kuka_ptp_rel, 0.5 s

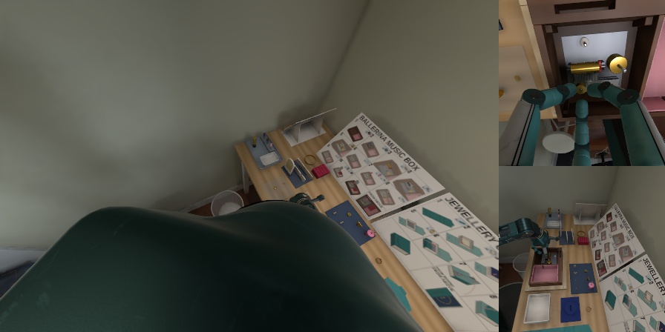R joints 26 -14 120 27 -76 137, 340 -73 833, 0 0 -100, -95 -30 0, 18, tips 0 -17 153, 15 9 152, -15 9 152. Torso joints 730. Base. Camera 87 30 1607, 43 22 -88, 45 -89 0

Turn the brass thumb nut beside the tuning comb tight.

PTP_REL {A1 3.44, A2 8.46, A3 -9.51, A4 11.85, A5 -27.23, A6 -37.64}
